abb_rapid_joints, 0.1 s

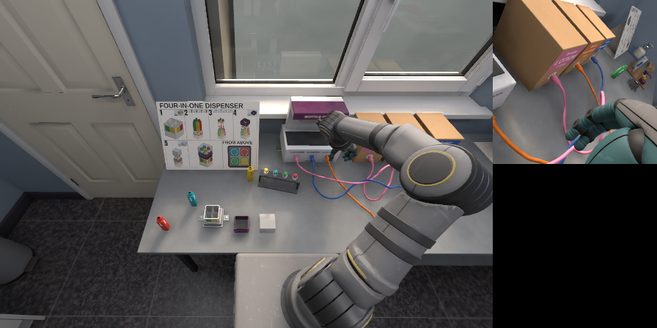R joints 56 41 56 102 -77 66 115, 500 -179 185, 4 6 -100, 15 -99 -5, 43, tips 13 11 104, 20 68 105, 6 67 105. Torso joints 587. Base. Head 0 52. Camera 15 158 772, 62 0 -79, 0 -100 0
MoveAbsJ [55.9,40.8,55.7,101.5,-76.8,65.9,115.1], vmax, fine, tool0;
g_MoveTo 43.5;
Set_thumb [12.8,11.3,104.4];
Set_index [20.2,67.7,105.3];
Set_middle [5.8,67.1,104.8];
Set_torso [586.6];
Set_base [0.0,0.0,0.0];
Set_head [0.1,52.0];

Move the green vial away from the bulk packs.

MoveAbsJ [66.1,37.0,56.7,104.1,-78.3,59.1,103.0], vmax, fine, tool0;
g_MoveTo 43.7;
Set_thumb [12.9,11.6,104.4];
Set_index [20.2,67.5,105.3];
